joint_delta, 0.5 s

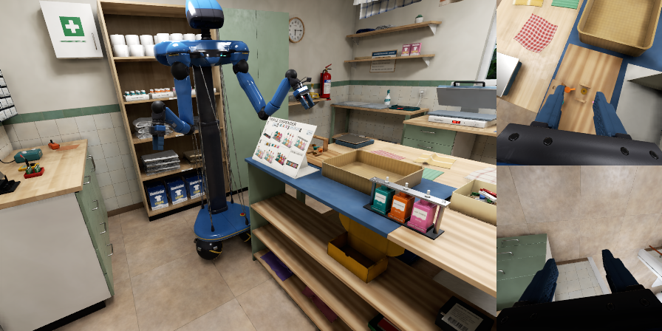R joints 46 -3 134 0 -112 34, 326 -471 181, 22 -23 -95, 96 20 18, 69. L joints 26 25 123 0 -113 162, 542 443 328, 51 25 -82, 19 -97 -18, 46. Torso joints 796. Base. Camera 1711 -663 555, -82 45 -36, 50 87 -5

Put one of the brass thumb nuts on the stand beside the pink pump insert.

R499499501499500501500 L500495346502543501500 B500500500
